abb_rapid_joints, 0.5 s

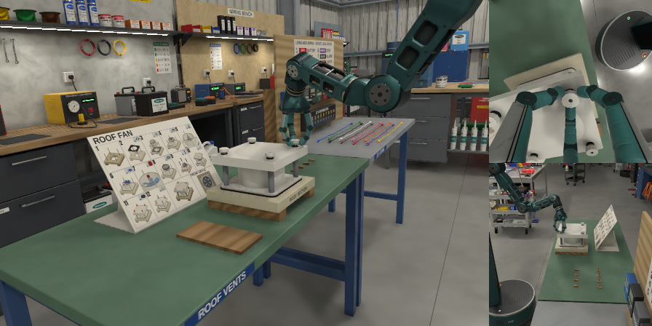R joints 30 26 88 -24 -82 -144, 484 -281 993, 0 0 -100, -35 93 0, 27, tips 0 -21 153, 18 11 153, -20 11 153. Torso joints 804. Base. Camera 382 878 1233, 22 -94 -26, -97 -21 -6
MoveAbsJ [29.7,26.3,87.8,-24.2,-82.1,-144.0], vmax, fine, tool0;
g_MoveTo 26.6;
Set_thumb [0.0,-21.0,153.2];
Set_index [18.2,10.5,153.3];
Set_middle [-19.8,11.4,152.7];
Set_torso [804.1];
Set_base [0.0,0.0,0.0];

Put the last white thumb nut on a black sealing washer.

MoveAbsJ [26.6,39.3,64.1,-41.4,-109.5,-87.9], vmax, fine, tool0;
g_MoveTo 7.7;
Set_thumb [0.0,2.6,139.5];
Set_index [-12.8,-7.3,131.4];
Set_middle [10.8,-6.3,132.1];
